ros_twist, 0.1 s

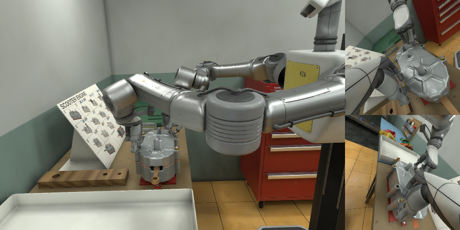R 554 -72 892, 0 -1 -100, 55 83 -1, 9, tips 17 33 122, 18 69 124, 7 47 80, -11 44 71. L 685 75 893, 0 2 -100, 1 100 2, 9, tips 17 -33 122, 18 -69 124, 7 -47 80, -10 -43 71. Base. Camera 546 822 1243, 2 -96 -30, -100 -1 -4

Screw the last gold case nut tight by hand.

right_twist: {linear: {x: 0.003, y: 0.000, z: 0.004}, angular: {x: -0.05, y: 0.05, z: 1.20}}
right_gripper: {position: 0.009}
right_thumb: {thumb_x: 0.000, thumb_y: 0.000, thumb_z: 0.000}
right_index: {index_x: 0.000, index_y: 0.000, index_z: 0.000}
right_middle: {middle_x: 0.000, middle_y: 0.000, middle_z: 0.000}
right_ring: {ring_x: 0.000, ring_y: 0.000, ring_z: 0.000}
left_twist: {linear: {x: -0.003, y: -0.003, z: 0.000}, angular: {x: 0.01, y: 0.02, z: 1.84}}
left_gripper: {position: 0.009}
left_thumb: {thumb_x: 0.000, thumb_y: 0.000, thumb_z: 0.000}
left_index: {index_x: 0.000, index_y: 0.000, index_z: 0.000}
left_middle: {middle_x: 0.000, middle_y: 0.000, middle_z: 0.000}
left_ring: {ring_x: 0.000, ring_y: 0.000, ring_z: 0.000}
cmd_vel: {linear: {x: 0.000, y: 0.000}, angular: {z: 0.00}}
